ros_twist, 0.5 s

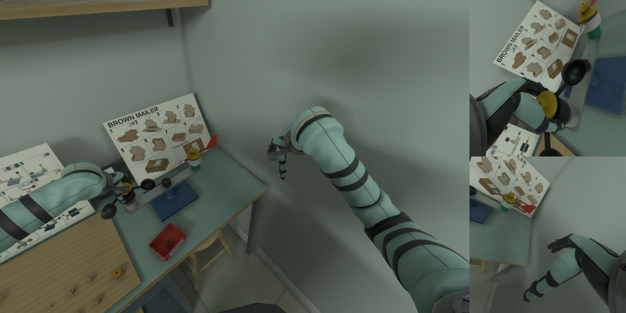R 452 -215 302, -1 0 -100, 100 -2 -1, 81, tips 13 -10 103, 18 89 104, 3 90 105. L 546 261 161, 0 0 -100, -100 -2 0, 46, tips 13 -9 104, 20 -67 106, 6 -68 106. Base. Camera 101 -16 685, 71 -15 -68, -20 -98 1

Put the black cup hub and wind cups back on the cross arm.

right_twist: {linear: {x: 0.000, y: 0.000, z: 0.000}, angular: {x: 0.00, y: 0.00, z: 0.00}}
right_gripper: {position: 0.081}
right_thumb: {thumb_x: 0.000, thumb_y: 0.000, thumb_z: 0.000}
right_index: {index_x: 0.000, index_y: 0.000, index_z: 0.000}
right_middle: {middle_x: 0.000, middle_y: 0.000, middle_z: 0.000}
left_twist: {linear: {x: 0.003, y: -0.003, z: -0.017}, angular: {x: 0.00, y: 0.00, z: 0.00}}
left_gripper: {position: 0.031}
left_thumb: {thumb_x: 0.000, thumb_y: 0.000, thumb_z: 0.000}
left_index: {index_x: 0.000, index_y: 0.000, index_z: 0.000}
left_middle: {middle_x: 0.000, middle_y: 0.000, middle_z: 0.000}
cmd_vel: {linear: {x: 0.000, y: 0.000}, angular: {z: 0.000}}
